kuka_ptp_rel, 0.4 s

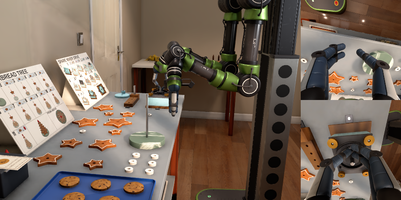R joints -14 -6 123 -13 -79 -162, 463 -153 941, 0 0 -100, -99 11 0, 0, tips 0 -7 145, 12 8 147, -12 9 147. L joints 6 -5 123 -42 -107 -113, 404 325 942, 0 0 -100, 1 100 0, 27, tips 0 22 146, 12 -21 146, -12 -21 146. Torso joints 678. Base. Camera 445 1555 1302, 4 -97 -25, -100 -5 1

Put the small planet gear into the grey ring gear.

R: GRIP(10.0)
R: SET_thumb({thumb_x 0.0, thumb_y -13.3, thumb_z 2.1})
R: SET_index({index_x 0.0, index_y 9.5, index_z 1.3})
R: SET_middle({middle_x 0.0, middle_y 9.4, middle_z 1.8})
L: GRIP(27.0)
